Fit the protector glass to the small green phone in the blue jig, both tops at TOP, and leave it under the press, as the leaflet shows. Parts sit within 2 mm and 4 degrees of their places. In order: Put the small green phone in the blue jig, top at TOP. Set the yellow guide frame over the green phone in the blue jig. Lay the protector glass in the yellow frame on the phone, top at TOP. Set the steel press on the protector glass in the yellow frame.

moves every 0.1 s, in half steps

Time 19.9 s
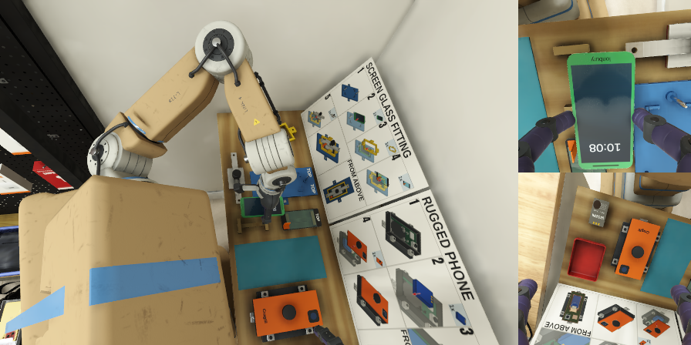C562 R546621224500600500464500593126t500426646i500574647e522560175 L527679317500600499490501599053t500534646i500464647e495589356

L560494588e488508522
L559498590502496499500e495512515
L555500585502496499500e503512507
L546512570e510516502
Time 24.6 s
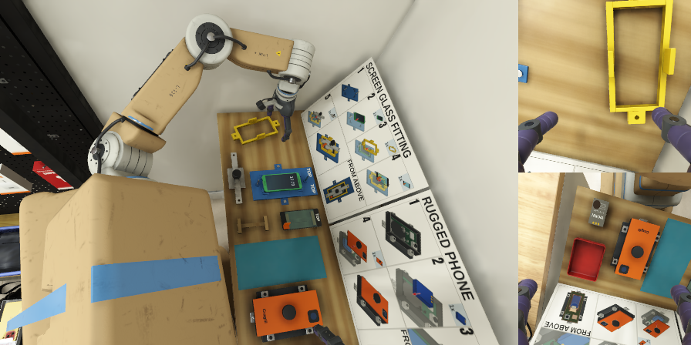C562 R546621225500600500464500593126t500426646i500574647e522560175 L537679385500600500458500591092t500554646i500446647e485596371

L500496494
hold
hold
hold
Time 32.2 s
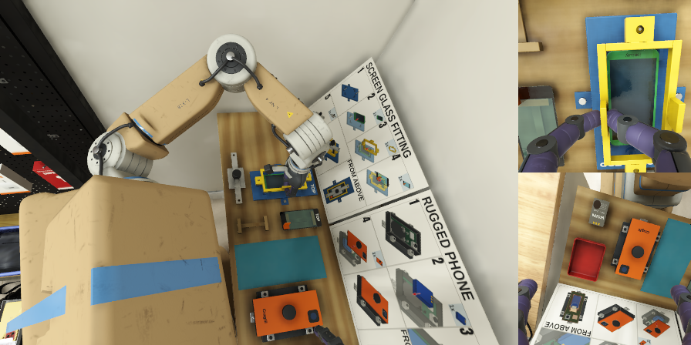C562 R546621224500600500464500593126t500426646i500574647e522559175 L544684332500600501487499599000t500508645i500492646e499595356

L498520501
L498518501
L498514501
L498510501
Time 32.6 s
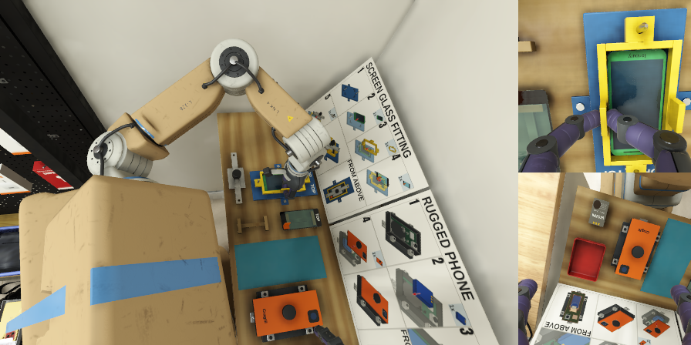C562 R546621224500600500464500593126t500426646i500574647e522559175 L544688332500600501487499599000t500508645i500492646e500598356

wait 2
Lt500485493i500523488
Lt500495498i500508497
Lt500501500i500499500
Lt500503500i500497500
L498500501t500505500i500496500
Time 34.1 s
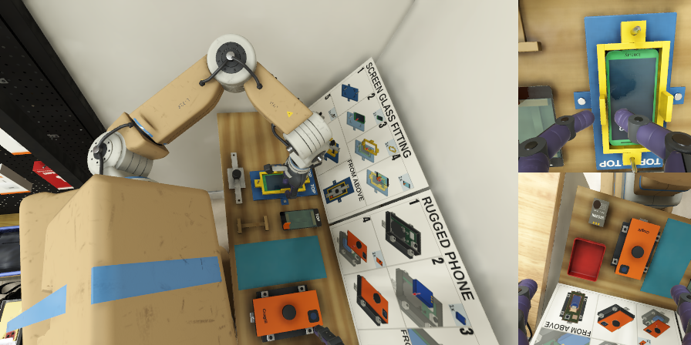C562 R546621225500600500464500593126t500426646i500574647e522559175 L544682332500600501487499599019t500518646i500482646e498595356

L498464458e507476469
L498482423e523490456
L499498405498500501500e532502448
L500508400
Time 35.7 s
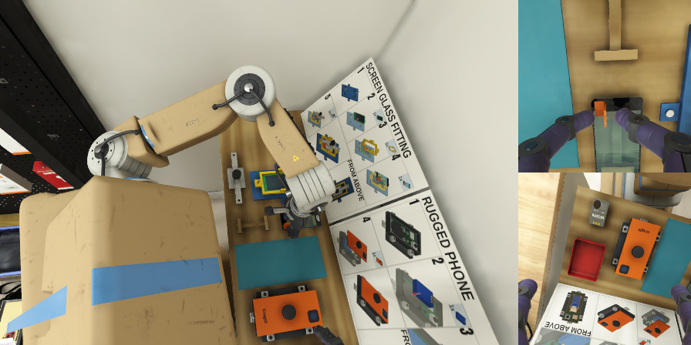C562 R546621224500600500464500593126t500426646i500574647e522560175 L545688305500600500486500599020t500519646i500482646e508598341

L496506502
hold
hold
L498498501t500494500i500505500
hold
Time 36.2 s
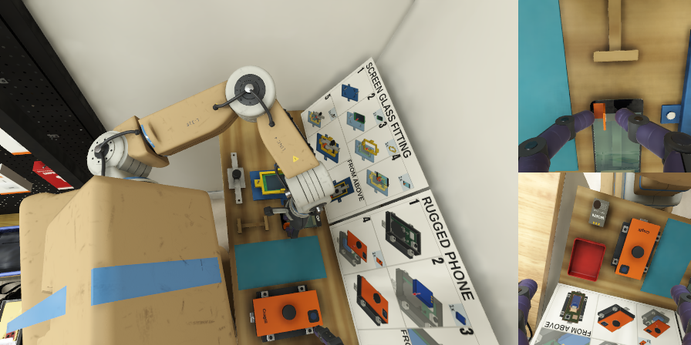C562 R546621224500600500464500593126t500426646i500574647e522560175 L544689305500600500486500599018t500518646i500483646e509599341

Lt500494500
Lt500494500i500505500
Lt500494500i500505500
Lt500494500i500505500
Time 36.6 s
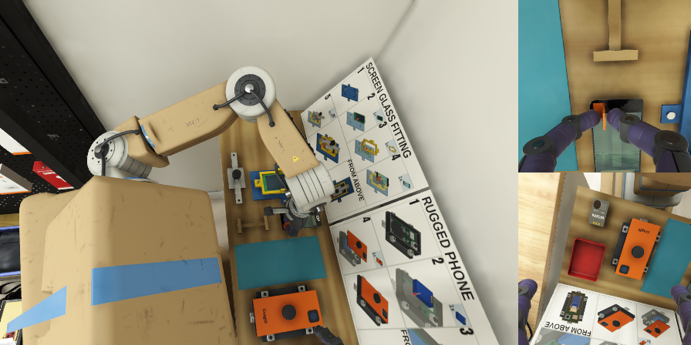C562 R546621224500600500464500593126t500426646i500574647e522560175 L544689305500600500486500599004t500509646i500489647e509599341

Lt500495500i500505500
Lt500499500i500502500
Lt500492496i500511495
Lt500485491i500522487
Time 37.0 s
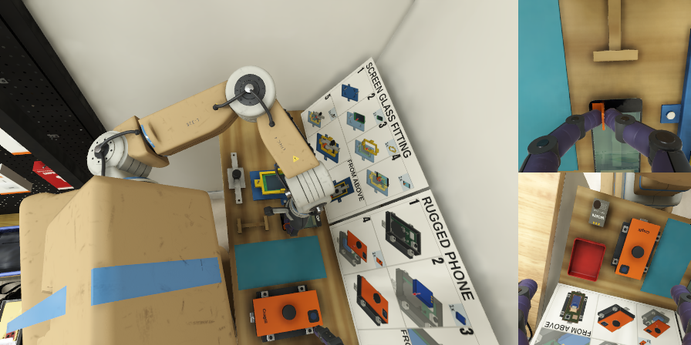C562 R546621224500600500464500593126t500426646i500574647e522560175 L544689305500600500486500599000t500506646i500492647e509599341

Lt500479487i500530481
Lt500480488i500529482
L497494499
L497480499t500481489
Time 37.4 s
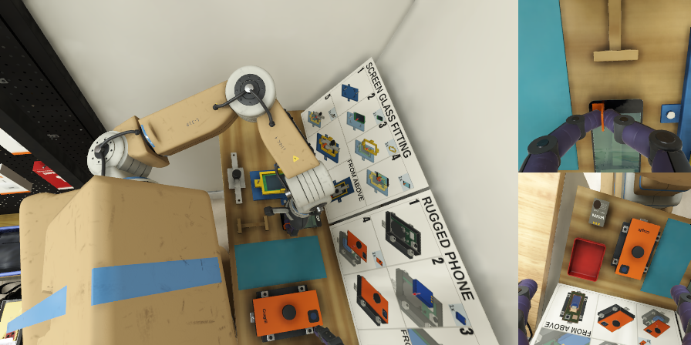C562 R546621224500600500464500593126t500426646i500574647e522560175 L544688305500600500486500599000t500505645i500493646e508599341

L495464504
L488452522
L479450543
L465464571498500501500e455474560
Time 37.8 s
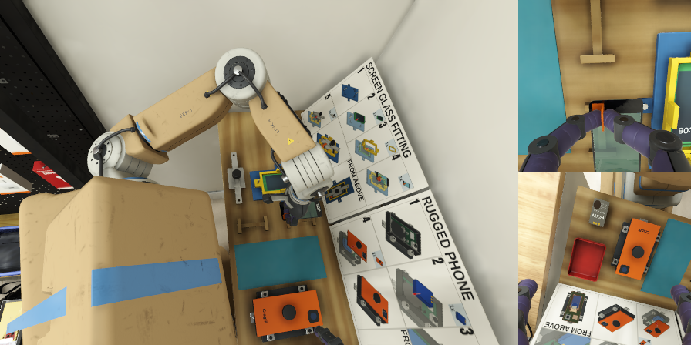C562 R546621224500600500464500593126t500426646i500574647e522560175 L542679312500600500486500599000t500505645i500493646e504593345

L456484592e447486576
L454496597e446498574
L457502589e449504565
L468508563
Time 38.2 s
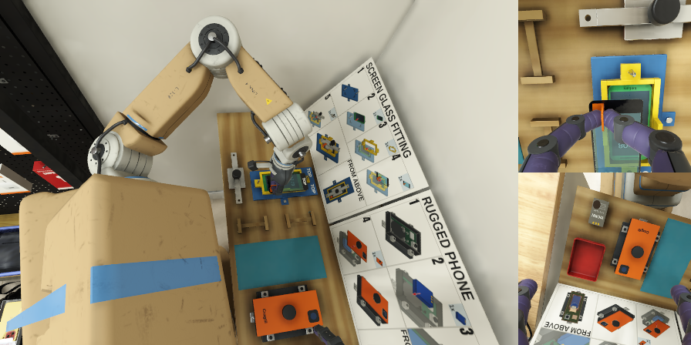C562 R546621225500600500464500593126t500426646i500574647e522560174 L532678332500600499486501599000t500505645i500493646e491592362

L482512536
L491508515
hold
hold
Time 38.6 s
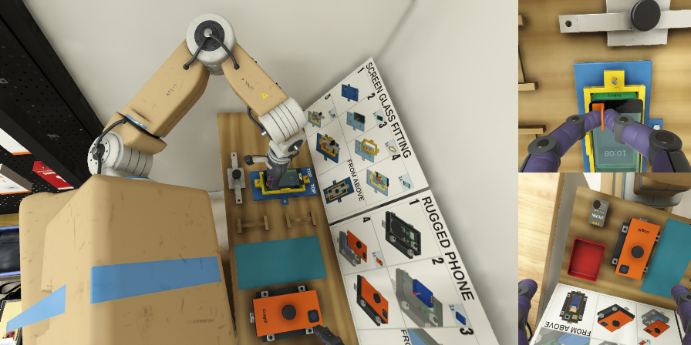C562 R546621225500600500464500593126t500426646i500574647e522560175 L531680335500600499486501599000t500505645i500493646e489593366

hold
hold
hold
L499498498
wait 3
L497500499
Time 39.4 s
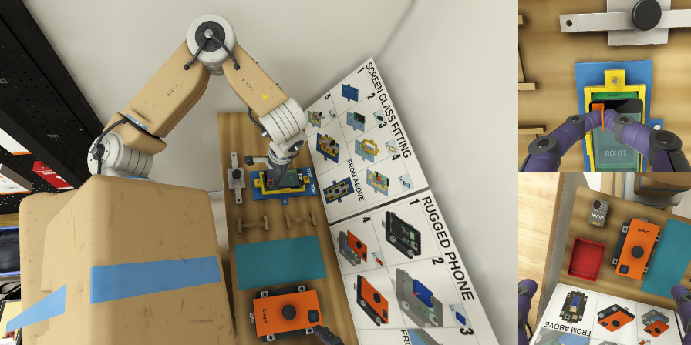C562 R546621225500600500464500593126t500426646i500574647e522559175 L531680335500600499486501599000t500505645i500493646e489593365

L497504499498502501500
L498504501
L498504501498500501500
L498506501498500501500
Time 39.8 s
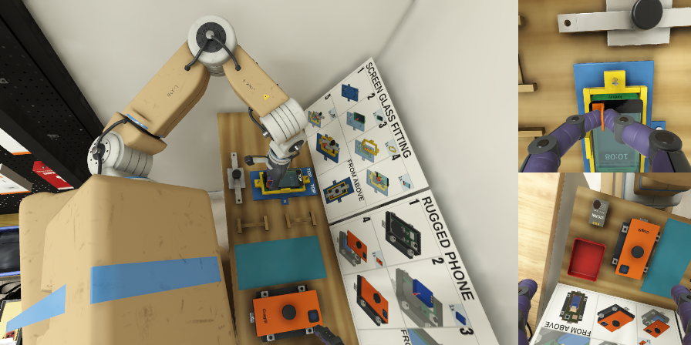C562 R546621225500600500464500593126t500426646i500574647e522559175 L531682335499600498487502599000t500505645i500493646e489594366

L497508499
L499508498
L499508498
L497508499
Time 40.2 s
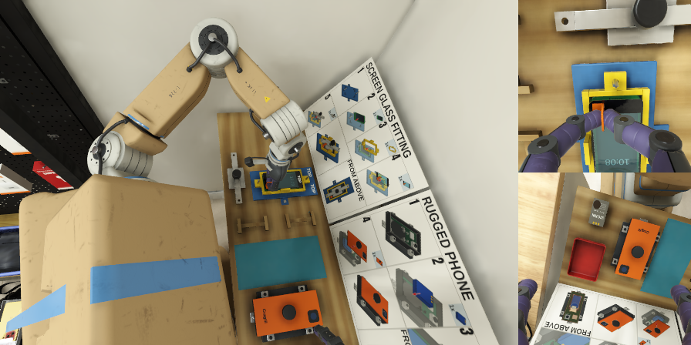C562 R546621225500600500464500593126t500426646i500574647e522559175 L531684335499600498487502599000t500505645i500493646e490596366

L497508499
L499508498
L502506499
L500504500499500498500
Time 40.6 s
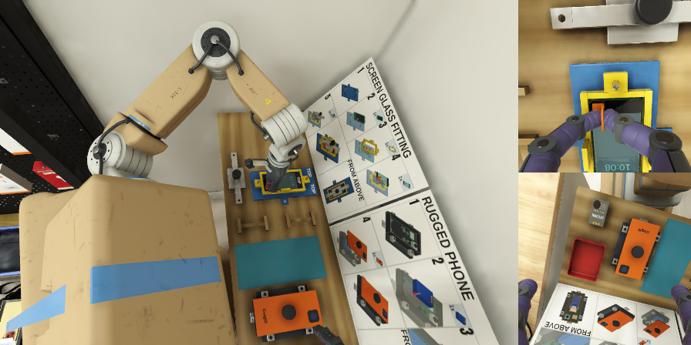C562 R546621225500600500464500593126t500426646i500574647e522559175 L531686335499600497487502599000t500505645i500493646e491597366

L497504499500500496500
L497504497501500493500
L495502498
L496500500
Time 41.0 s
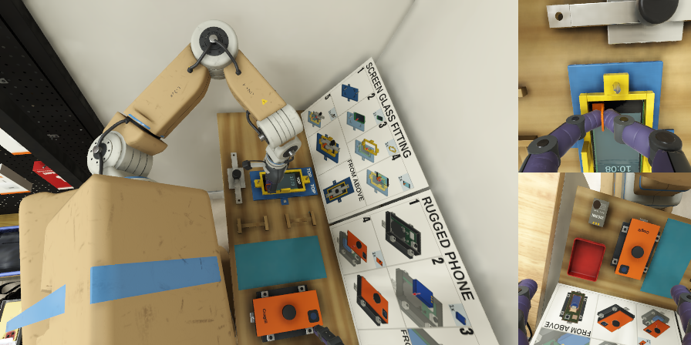C562 R546621225500600500464500593126t500426646i500574647e522559175 L531688335502600498487502599000t500505645i500493646e490598368

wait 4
L498500501
hold
hold
Lt500486493i500523488
Lt500495498i500508497
Lt500501500i500499500
Lt500503500i500497500
Lt500505500i500496500
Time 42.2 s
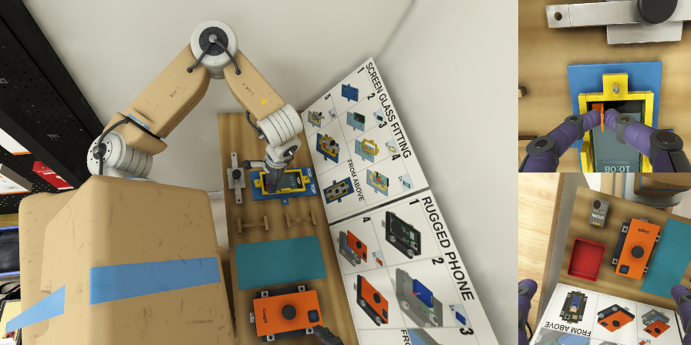C562 R546621225500600500464500593126t500426646i500574647e522560175 L531688336502600498487502599000t500506646i500491646e490598368

Lt500512500i500490500
hold
Li500495500
hold
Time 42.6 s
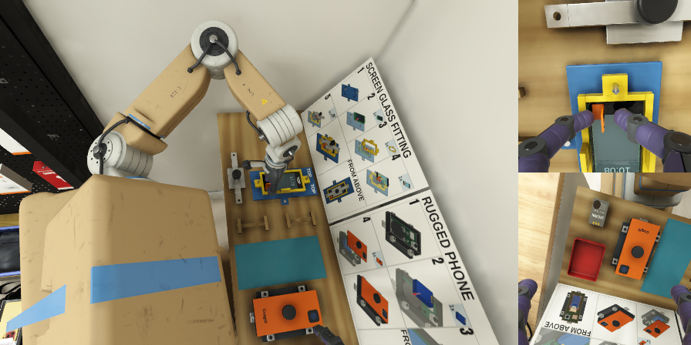C562 R546621225500600500464500593126t500426646i500574647e522559175 L531688336502600498487502599019t500518646i500482646e490598368

hold
L499494498
L499478498
L497460499
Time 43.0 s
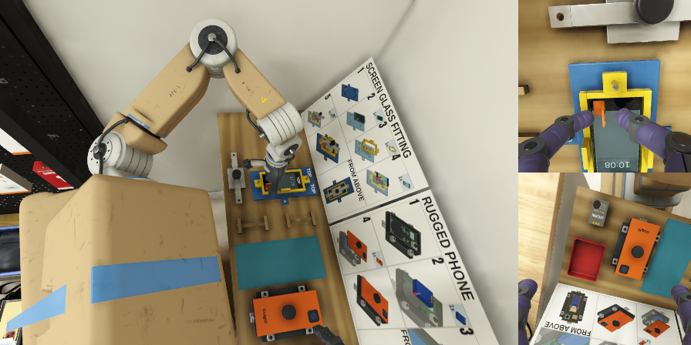C562 R546621225500600500464500593126t500426646i500574647e522559175 L531685336502600498487502599020t500518646i500482646e489597368

L492446501500496500500
L486444502500486500500t500507500i500493500e477464497
L468464507500462500500t500513500i500487500e468466502
L447488513501438502500e461484516
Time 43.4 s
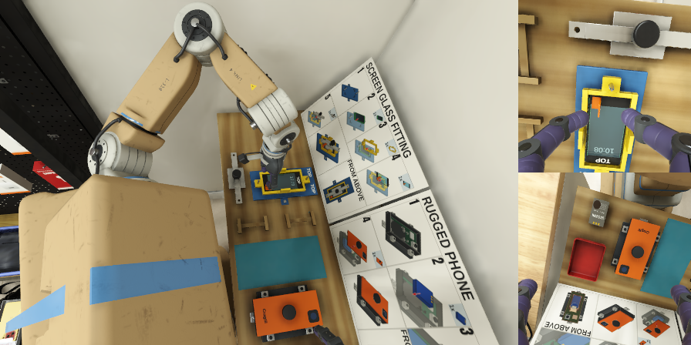C562 R546621224500600500464500593126t500426646i500574647e522559174 L526676337503600499466502594036t500527646i500475646e483590368

L436502518502424504500e461502527
L434508519500422504500e463512531
L434510519499420503500e459514532
L438510517499424503500
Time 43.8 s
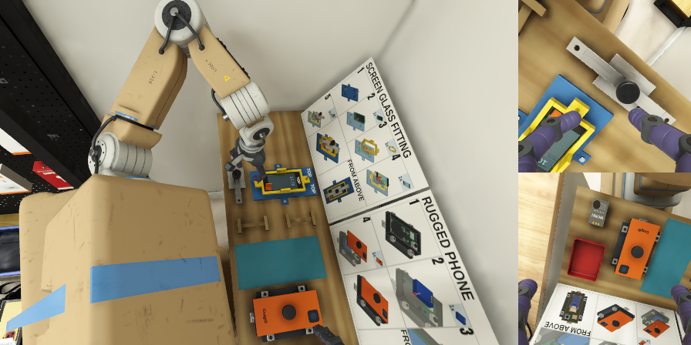C562 R546621225500600500464500593126t500426646i500574647e522560175 L514678341502600499424502565045t500531646i500469646e474592375

L453506511499442503500
L466502508501460502500
L484500502501480502500
hold
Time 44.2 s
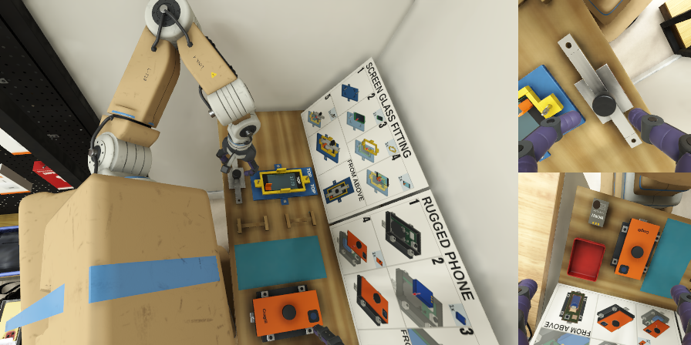C562 R546621225500600500464500593126t500426646i500574647e522560175 L506680343501600500407501538046t500531646i500469646e468594378

hold
hold
L497496499
hold
L497502497
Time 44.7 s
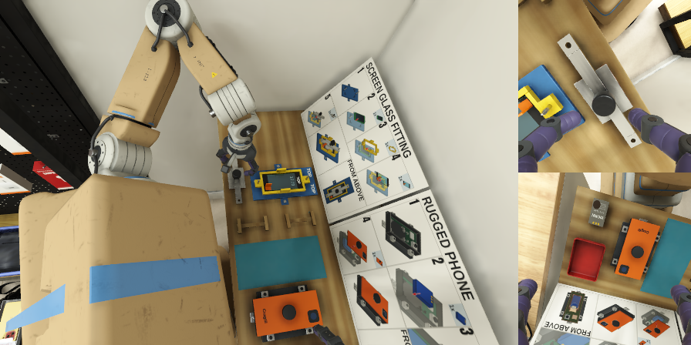C562 R546621225500600500464500593126t500426646i500574647e522560175 L506679343500600499407501538046t500531646i500469646e468594378

L498512496
L498520496
L499526498
L499524498
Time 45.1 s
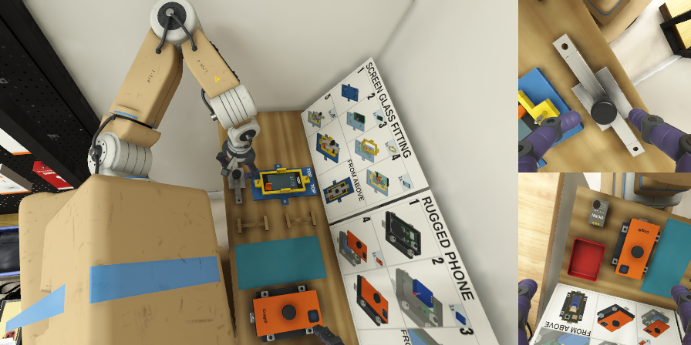C562 R546621225500600500464500593126t500426646i500574647e522560175 L506684343500600499407500538046t500531646i500469646e470596379

L497518499
L497510499
hold
L499498498
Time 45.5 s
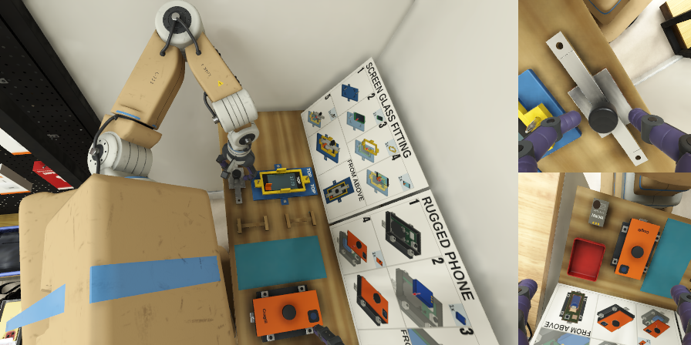C562 R546621225500600500464500593126t500426646i500574647e522560175 L506687343500600499407501538046t500531646i500469646e472598379

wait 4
L498496496
hold
hold
hold
Lt500496500i500504500
hold
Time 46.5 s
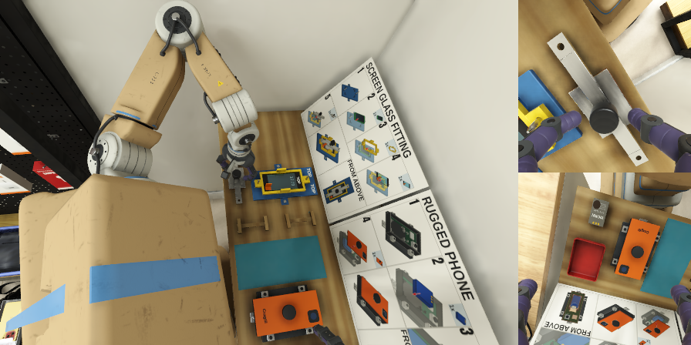C562 R546621225500600500464500593126t500426646i500574647e522560175 L506687343500600500407501538042t500530646i500471646e472598379

Lt500496500i500504500
Lt500496500i500504500
Lt500496500i500504500
Lt500496500i500504500
Lt500496500i500504500
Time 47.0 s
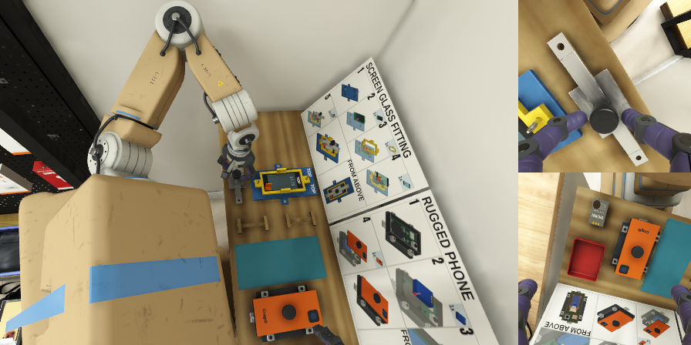C562 R546621225500600500464500593126t500426646i500574647e522560175 L506687343500600500407501538032t500524646i500476646e472598379

Lt500496500i500504500
Lt500496500i500504500
Lt500496500i500504500
Lt500501500i500501500
Lt500491497i500514495
Lt500481492i500528487
Lt500474488i500537480
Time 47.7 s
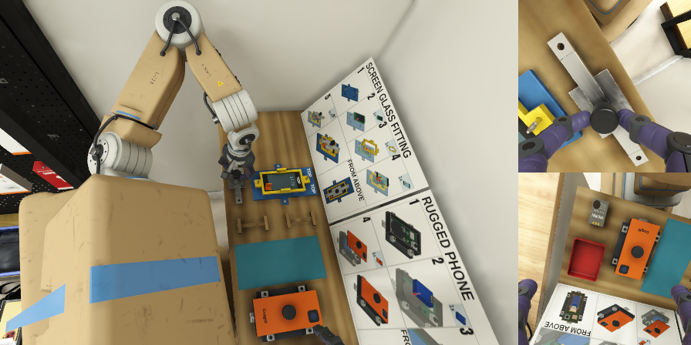C562 R546621225500600500464500593126t500426646i500574647e522560175 L506687343500600499407501538022t500519645i500481646e472598379

L499486498i500535481
L499468498t500475488i500536481
L503448497503504501500e491466489
L509434496503512501500e488448477
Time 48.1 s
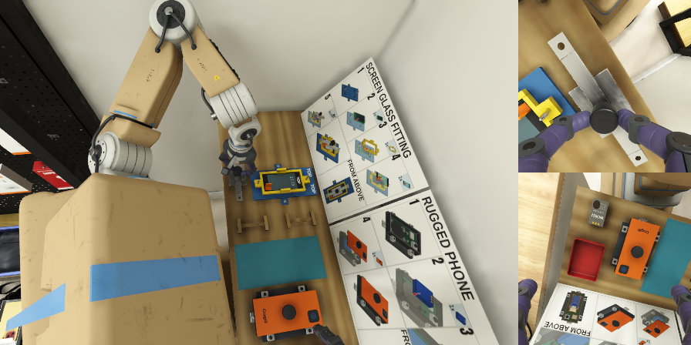C562 R546621225500600500464500593126t500426646i500574647e522559175 L507679343500600500408500540021t500518645i500481646e470594378

L524438494500530500500e495450472
L541462494500552500500e519470473
L554482495500568500500e539486473
L559494495500574500500e545494473
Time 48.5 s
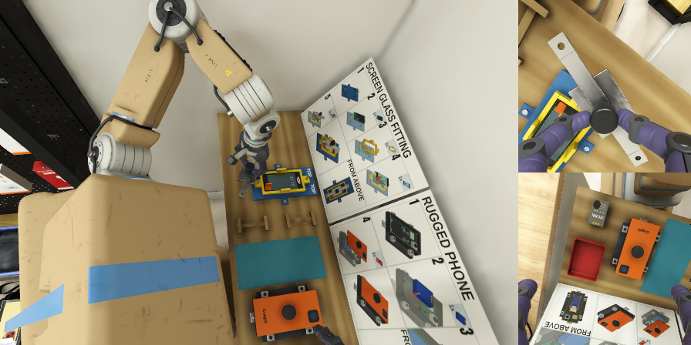C562 R546621225500600500464500593126t500426646i500574647e522559175 L517673342500600500433500574021t500518645i500481646e473587372

L560498494500576500500e546496470
L558498493500576500500e544496466
L558498493501576497500e545502468
L560496493501578497500
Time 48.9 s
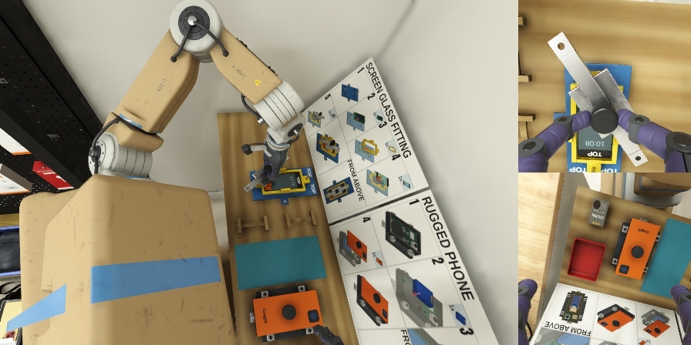C562 R546621225500600500464500593126t500426646i500574647e522560175 L530673341500600500484500599021t500518645i500481646e483586365

L558498493500576500500
L556498494500574500500
L543502495501560497500
L527510497501538497500
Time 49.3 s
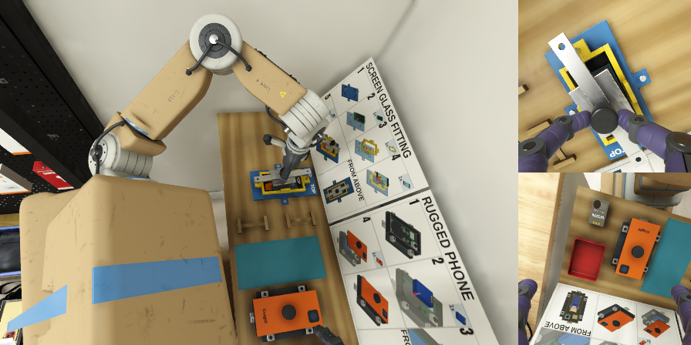C562 R547621225500600500464500593126t500426646i500574647e522559175 L542675340499600500532500595021t500518645i500481646e491587358

L512510497499518498500
L504504498499508498500
hold
hold
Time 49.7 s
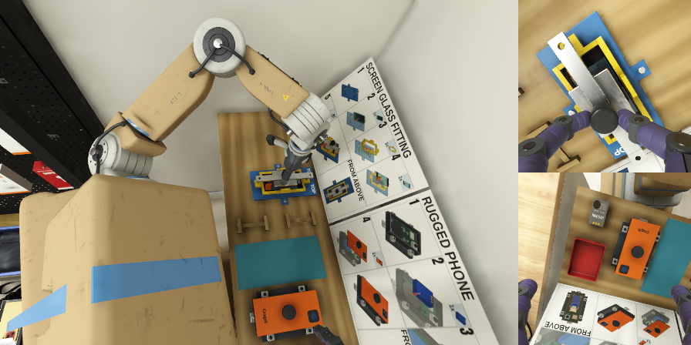C562 R546621225500600500464500593126t500426646i500574647e522559174 L543676340500600500538500593021t500518645i500481646e493588357

L497498499503498501500
L498500501
L498502501
L497506499
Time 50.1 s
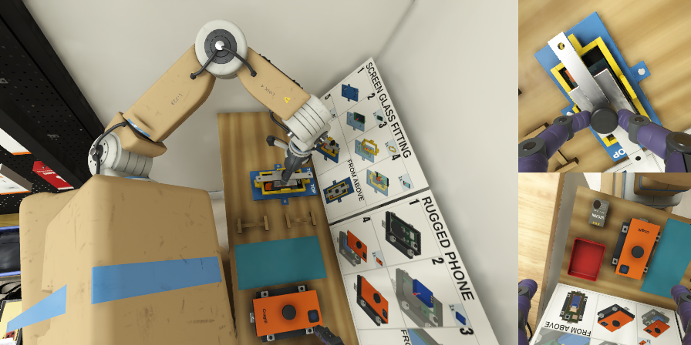C562 R546621225500600500464500593126t500426646i500574647e522559174 L543677340499600501537500593021t500518645i500481646e494588356

L497510499
L497512499
L497514499
L497514499
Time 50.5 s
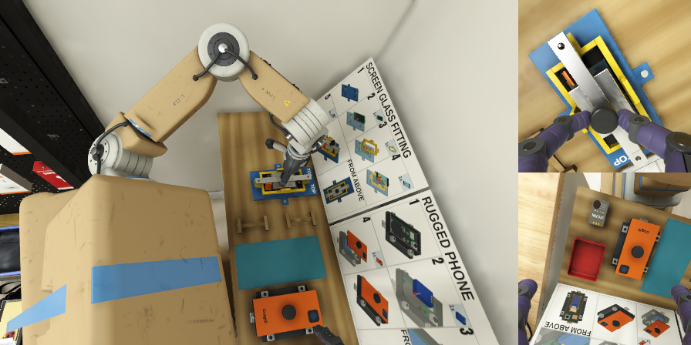C562 R546621225500600500464500593126t500426646i500574647e522559174 L543681340499600501537500593021t500518645i500481646e495590357

L497510499
L497506499
L497500499501500502500
hold
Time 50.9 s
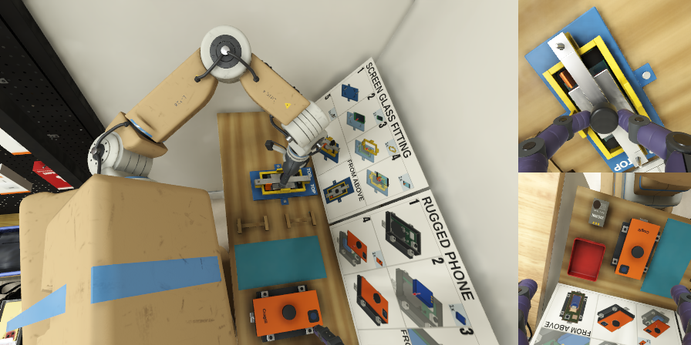C562 R546621225500600500464500593126t500426646i500574647e522559174 L543683340498600501537500593021t500518645i500481646e495592357

L497498499500500500500
hold
L497498499t500481491i500528487
Lt500493498i500510497
Lt500501500i500499500
Lt500503500i500497500
Lt500505500i500495500
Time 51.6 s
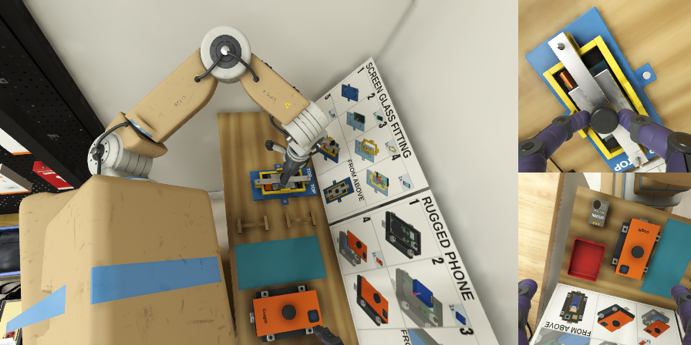C562 R546621225500600500464500593126t500426646i500574647e522559175 L543683340499600501537500593025t500521646i500479646e495592357

Lt500510500i500490500
hold
Li500494500
hold
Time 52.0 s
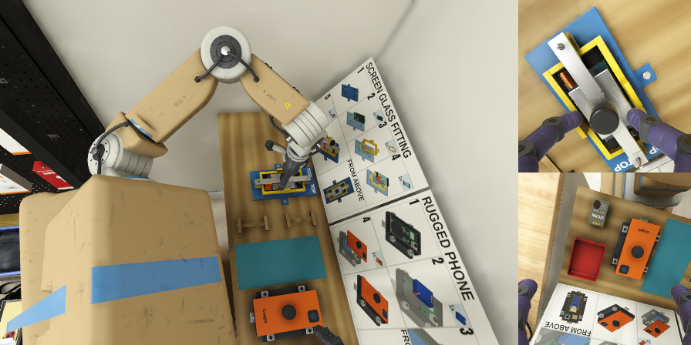C562 R546621225500600500464500593126t500426646i500574647e522559175 L543683340499600501537500593042t500530646i500471646e495592357

hold
L497494499
L497478499
L497458499
